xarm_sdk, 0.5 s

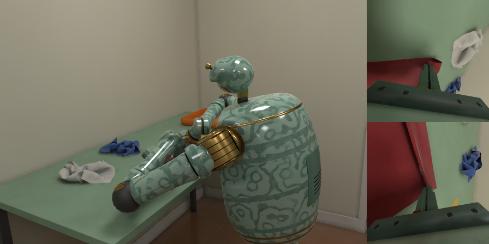R 503 -127 33, 67 -1 -74, 74 0 67, 2. L 502 110 28, 66 1 -75, 75 0 66, 2. Base. Camera -292 1060 548, 52 -82 -24, -85 -52 -5
right.set_servo_cartesian([503.1, -126.9, 32.5, 137.9, 0.6, 89.4])
right.set_gripper_position(14)
left.set_servo_cartesian([502.1, 110.4, 28.4, 138.7, -0.4, 90.1])
left.set_gripper_position(14)
base.move(0.0, 0.0, 0.0)

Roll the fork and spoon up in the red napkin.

right.set_servo_cartesian([502.8, -126.9, 32.4, 137.7, 0.8, 89.4])
right.set_gripper_position(130)
left.set_servo_cartesian([501.8, 111.0, 28.8, 138.7, -0.4, 90.1])
left.set_gripper_position(130)
